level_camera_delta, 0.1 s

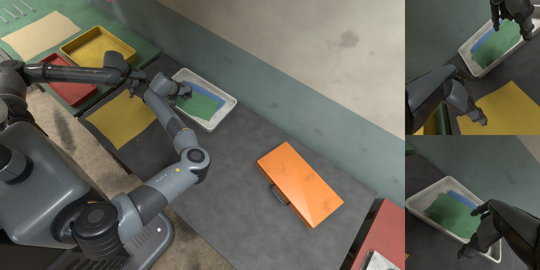R -97 866 662, -3 100 -5, 66 6 75, 59, tips 17 -4 124, 28 98 126, 6 44 75, -13 40 66. L -296 869 720, -15 98 -16, -65 -22 -73, 59, tips 17 5 124, 28 -97 126, 6 -44 74, -13 -41 66. Base. Camera 977, 0 88 48, 100 0 0

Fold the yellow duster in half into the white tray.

R464499484501500499497t500503499i500497500m500500500r500501500 L470499499503500496501t500499500i500500499m500500500r500500501 B500500500
